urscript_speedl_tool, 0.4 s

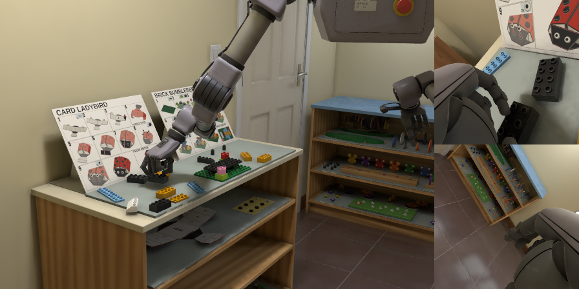R 684 390 1625, 32 95 0, 32 -11 94, 96, tips 15 -12 123, 26 105 124, 5 106 125, -16 106 122, -40 102 103. L -191 517 1541, -1 100 0, 88 0 48, 14, tips 15 -25 108, 23 -66 109, 5 -43 71, -11 -40 63, -27 -38 57. Base. Camera 1361, 0 25 97, 100 -1 0

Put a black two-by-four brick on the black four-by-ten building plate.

speedl(in_tool([0.000, 0.000, 0.000, 0.00, 0.00, 0.00]), a=5) # right
rq_move(0) # right
set_thumb([0.000, 0.000, 0.000]) # right
set_index([0.000, 0.000, 0.000]) # right
set_middle([0.000, 0.000, 0.000]) # right
set_ring([0.000, 0.000, 0.000]) # right
set_little([0.000, 0.000, 0.000]) # right
speedl(in_tool([0.020, 0.197, -0.067, -0.01, 0.00, 0.12]), a=5) # left
rq_move(255) # left
set_thumb([0.001, -0.009, -0.001]) # left
set_index([0.000, 0.005, -0.004]) # left
set_middle([0.000, 0.000, -0.007]) # left
set_ring([0.000, -0.003, -0.004]) # left
set_little([0.000, -0.003, -0.004]) # left
set_base([0.000, 0.000, 0.000])
